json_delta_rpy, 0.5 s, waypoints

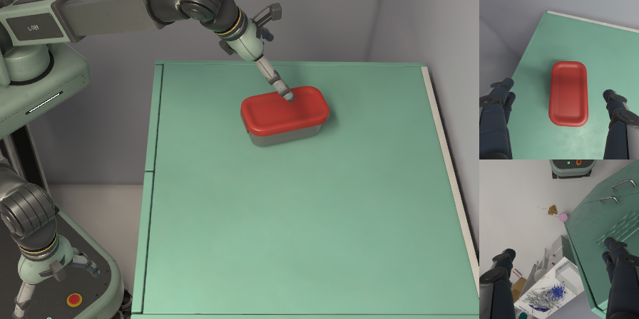R 682 -170 1200, 0 0 -100, 0 100 0, 126, tips 0 -75 146, 12 74 147, -12 74 147. L 673 374 1366, 23 54 -81, 88 -48 -7, 126, tips 0 75 145, 12 -74 147, -12 -74 147. Camera 1301 -395 2283, -43 47 -77, 71 70 2

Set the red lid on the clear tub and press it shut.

{"done": true}
